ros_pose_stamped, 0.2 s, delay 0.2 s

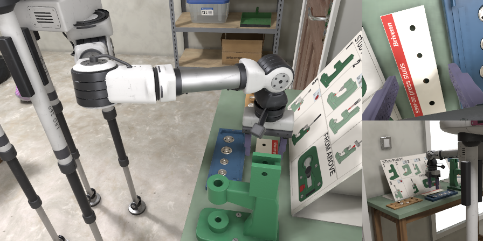R 773 -167 53, 0 0 -100, -100 -3 0, 68. Camera 776 -756 596, -27 75 -60, 95 29 -8
pose: {position: {x: 0.7729, y: -0.1666, z: 0.0532}, orientation: {x: -0.717, y: 0.697, z: 0.001, w: 0.001}}
gripper: {position: 0.0677}

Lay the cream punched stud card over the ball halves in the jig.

pose: {position: {x: 0.7815, y: -0.1620, z: 0.0439}, orientation: {x: -0.718, y: 0.696, z: -0.001, w: 0.002}}
